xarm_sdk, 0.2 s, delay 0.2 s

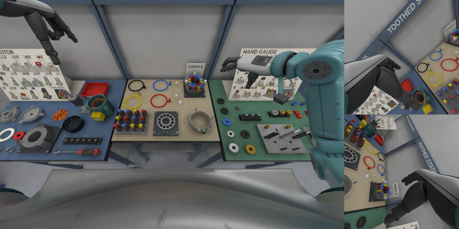R 463 -249 303, 43 -8 -90, 60 77 22, 96, tips 15 -12 123, 21 106 124, 4 106 125. L 458 319 419, 0 0 -100, -100 0 0, 71, tips 15 12 123, 15 -104 124, 6 -44 74. Base. Camera 109 0 612, 51 0 -86, 0 -100 0
right.set_servo_cartesian([462.5, -248.5, 303.2, 166.0, 22.1, 136.6])
right.set_gripper_position(850)
right.move_thumb(15.2, -12.0, 123.1)
right.move_index(21.2, 105.7, 124.2)
right.move_middle(4.1, 106.3, 125.3)
left.set_servo_cartesian([457.9, 318.9, 418.8, 179.9, -0.1, -90.0])
left.set_gripper_position(628)
left.move_thumb(15.2, 12.3, 123.0)
left.move_index(15.5, -103.7, 124.4)
left.move_middle(6.0, -43.7, 74.1)
base.move(0.0, 0.0, 0.0)

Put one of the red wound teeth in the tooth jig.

right.set_servo_cartesian([401.3, -252.8, 259.1, 177.6, 3.4, 135.6])
right.move_thumb(15.0, -12.0, 123.1)
right.move_index(21.2, 105.6, 124.3)
right.move_middle(4.0, 106.3, 125.3)
left.set_servo_cartesian([458.0, 319.0, 418.7, 179.9, 0.0, -90.0])
left.move_thumb(15.2, 12.0, 123.1)
left.move_index(16.2, -105.7, 124.2)
left.move_middle(6.1, -43.7, 73.9)
